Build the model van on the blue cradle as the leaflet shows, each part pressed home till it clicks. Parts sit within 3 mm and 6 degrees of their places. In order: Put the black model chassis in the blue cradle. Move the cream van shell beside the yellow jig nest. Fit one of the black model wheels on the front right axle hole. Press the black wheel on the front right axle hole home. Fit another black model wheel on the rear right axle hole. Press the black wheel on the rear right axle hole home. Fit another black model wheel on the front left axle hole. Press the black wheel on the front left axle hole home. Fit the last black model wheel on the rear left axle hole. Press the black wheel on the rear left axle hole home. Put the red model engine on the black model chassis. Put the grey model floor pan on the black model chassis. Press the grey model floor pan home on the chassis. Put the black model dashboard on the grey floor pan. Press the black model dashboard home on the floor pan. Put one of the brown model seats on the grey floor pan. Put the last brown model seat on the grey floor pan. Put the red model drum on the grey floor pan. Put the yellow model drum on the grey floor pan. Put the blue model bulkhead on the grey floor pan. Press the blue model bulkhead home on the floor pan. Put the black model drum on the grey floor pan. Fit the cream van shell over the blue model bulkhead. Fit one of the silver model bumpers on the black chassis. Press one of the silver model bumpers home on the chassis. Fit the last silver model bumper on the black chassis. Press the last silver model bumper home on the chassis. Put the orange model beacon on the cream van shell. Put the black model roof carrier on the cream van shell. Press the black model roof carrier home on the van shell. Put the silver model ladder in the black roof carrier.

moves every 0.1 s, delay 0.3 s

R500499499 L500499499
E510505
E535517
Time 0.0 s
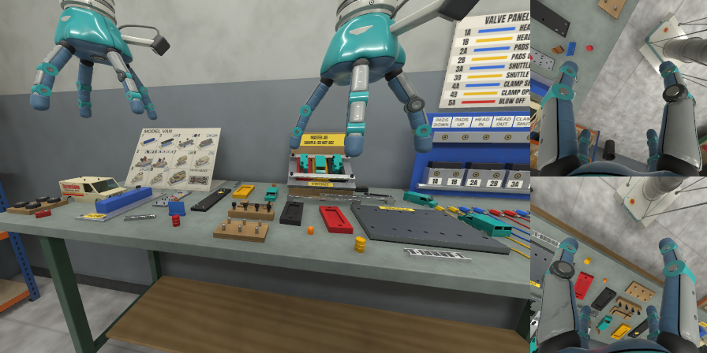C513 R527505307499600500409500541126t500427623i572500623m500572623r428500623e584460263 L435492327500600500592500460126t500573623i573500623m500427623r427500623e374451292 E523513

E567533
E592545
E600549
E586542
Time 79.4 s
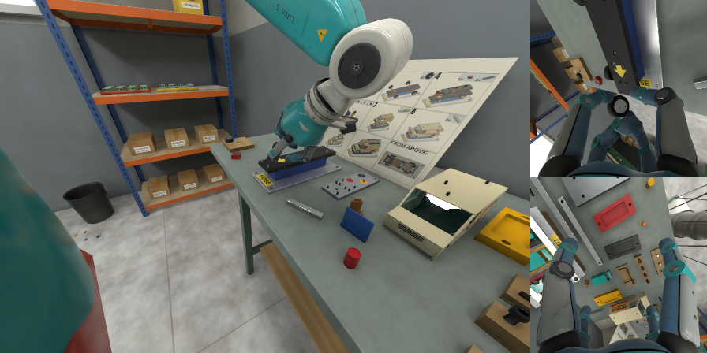C532 R596502232500600500426500567126t500427623i572500623m500572623r428500623e621459165 L510541337461572557561567458000t500530623i519500625m500517579r480500622e480462335 E542532

L500515503498508505500
L498508502
L499502500500501500500
hold
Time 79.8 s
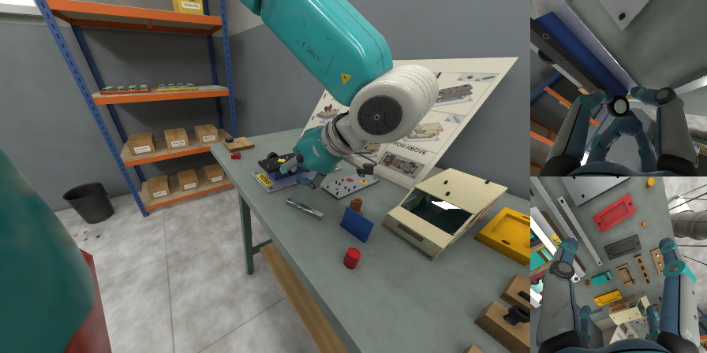C532 R596502232500600500426500567126t500427623i572500623m500572623r428500623e621459165 L515550335464570562536571439000t500530623i519500625m500517579r480500622e485468332 E542532

hold
L498498500500501500500
L498498500500503500500
L498498500500504500500
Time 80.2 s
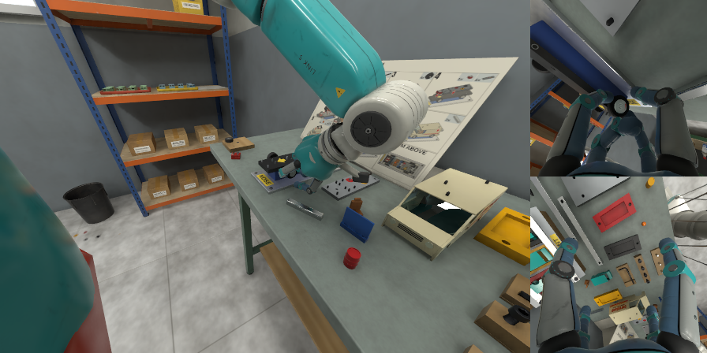C532 R596502232500600500426500567126t500427623i572500623m500572623r428500623e621459165 L515552335465570562534571438000t500530623i519500625m500517579r480500622e485469332 E542532

L498498500500504500500
L498498500500504500500
L498498500500503500500
L498499501500502500500
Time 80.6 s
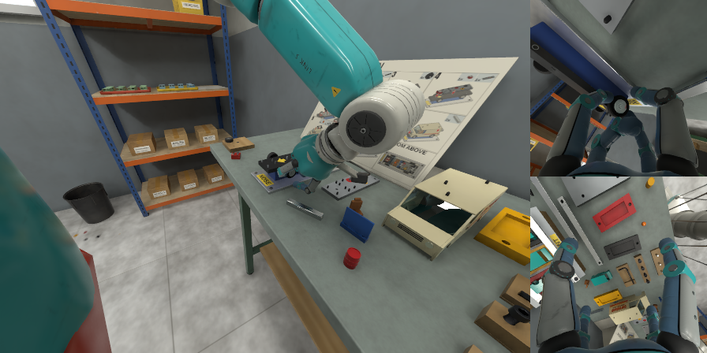C532 R596502232500600500426500567126t500427623i572500623m500572623r428500623e621459165 L514552336468570563531571437000t500530623i519500625m500517579r480500622e485468332 E542532

hold
L499499501
hold
hold
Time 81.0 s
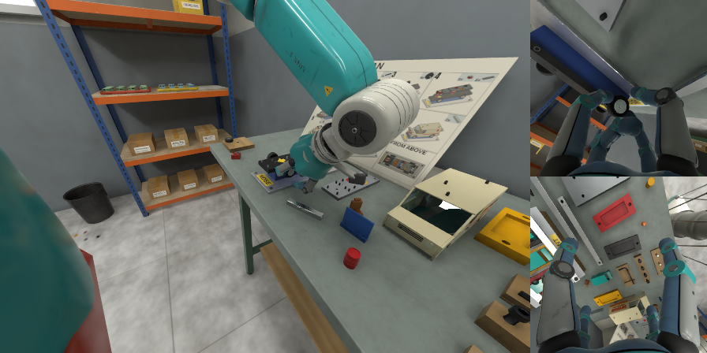C532 R596502232500600500426500567126t500427623i572500623m500572623r428500623e621459165 L514552336470570565528571436000t500530623i519500625m500517579r480500622e484467333 E542532

hold
hold
L500498499500501500500
L499498500
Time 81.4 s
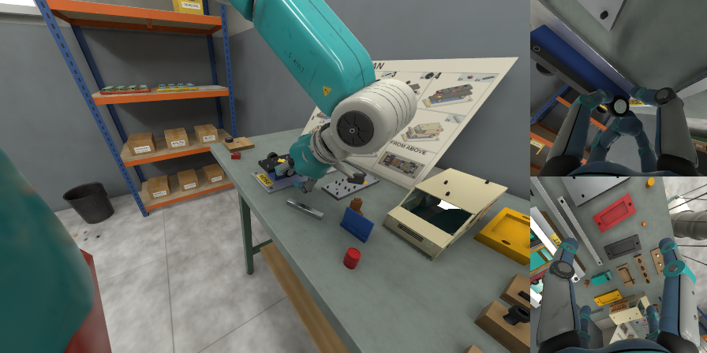C532 R596502232500600500426500567126t500427623i572500623m500572623r428500623e621459165 L514552336470570565528571436000t500530623i519500625m500517579r480500622e484467333 E542532

hold
L498499502
L498499503
L497499503
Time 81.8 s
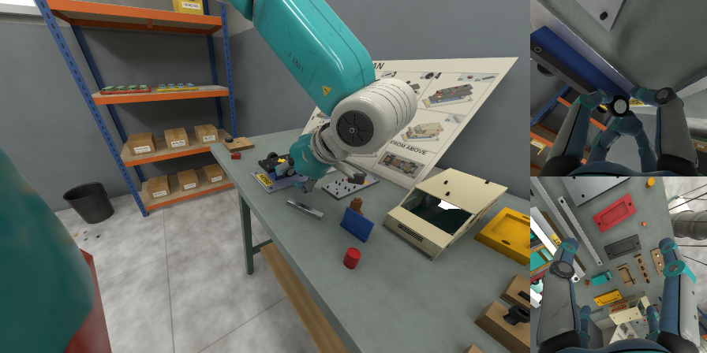C532 R596502232500600500426500567126t500427623i572500623m500572623r428500623e621459165 L514552337471570565528571435000t500530623i519500625m500517579r480500622e483467333 E542532

L497499503
L497498503
L497498503
L498498502
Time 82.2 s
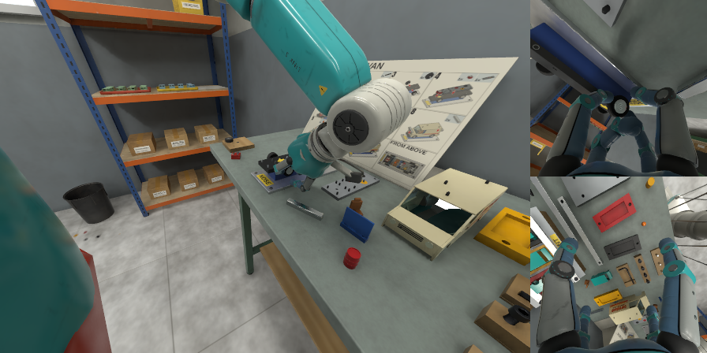C532 R596502232500600500426500567126t500427623i572500623m500572623r428500623e621459165 L513552338471570565528571435000t500530623i519500625m500517579r480500622e482467333 E542532

hold
hold
Li511500500r490500499
Li509500499r492500498
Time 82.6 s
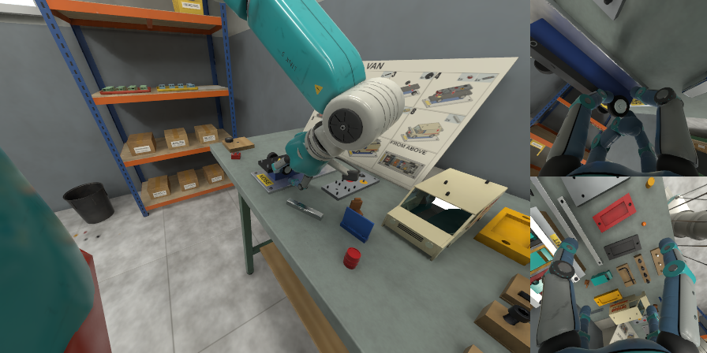C532 R596502232500600500426500567126t500427623i572500623m500572623r428500623e621459165 L512552339471571565528571435000t500530623i519500625m500517579r481500622e482467334 E542532

Li509500498r492500498
Li510500499r492500501
L500499499i506500500r496500502
Li503500500r498500503
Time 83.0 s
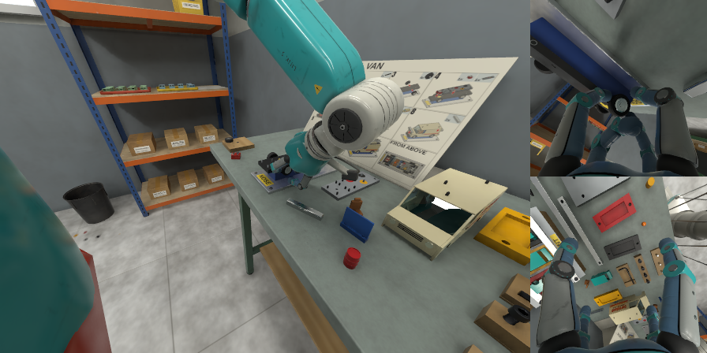C532 R596502232500600500426500567126t500427623i572500623m500572623r428500623e621459165 L512552339471570565528571435000t500530623i525500624m500517579r475500621e482467334 E542532

hold
Lr500500503
Lr500500503
Lr500500502
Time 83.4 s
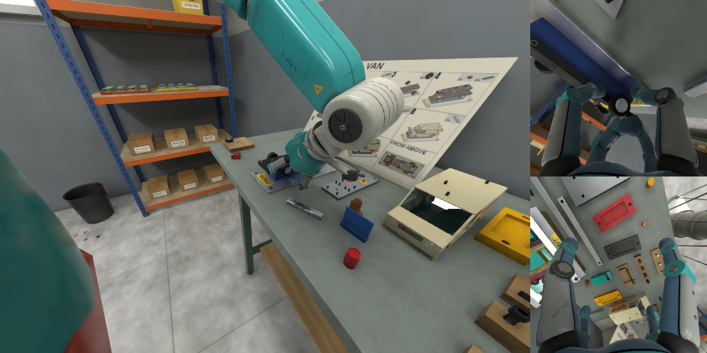C532 R596502232500600500426500567126t500427623i572500623m500572623r428500623e621459165 L512552339471570565528571435000t500530623i532500624m500517579r470500622e482467334 E542532

hold
Lr499500499
Lr498500498
L501499498r496500497
